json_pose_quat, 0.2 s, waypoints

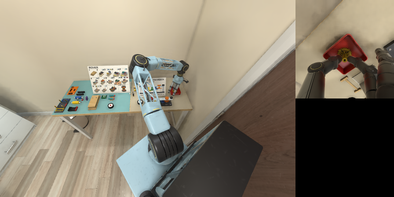R 426 -602 851, -1 5 -100, -20 98 5, 13, tips 0 -19 176, 30 98 176, 0 17 177, -30 94 176. Base. Camera 0 154 1635, 50 -41 -77, -63 -78 0
{"arm": {"position": [0.426, -0.602, 0.851], "rotation": [0.005, 0.101, -0.995, -0.024], "gripper": 0.013, "thumb": [0.000, -0.019, 0.176], "index": [0.030, 0.098, 0.176], "middle": [0.000, 0.017, 0.177], "ring": [-0.030, 0.094, 0.176]}, "base": [0.000, 0.000, 0.000]}

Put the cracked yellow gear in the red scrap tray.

{"arm": {"position": [0.426, -0.602, 0.872], "gripper": 0.029, "thumb": [0.000, -0.029, 0.176], "index": [0.030, 0.112, 0.168], "middle": [0.000, 0.026, 0.178], "ring": [-0.030, 0.108, 0.168]}}
